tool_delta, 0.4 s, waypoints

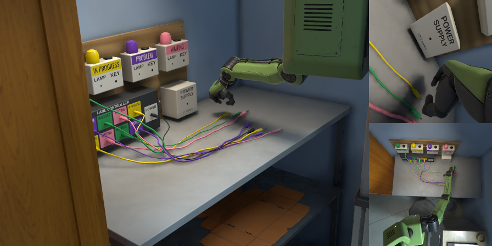R 129 583 1706, 35 86 38, -76 2 65, 13, tips 17 27 106, 17 67 108, 7 43 74, -10 41 66. Base. Camera 1455, -2 36 93, 100 6 0

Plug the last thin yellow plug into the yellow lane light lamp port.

R498501517498501502501t500500500i499500500m500500499r500500500 B500500500
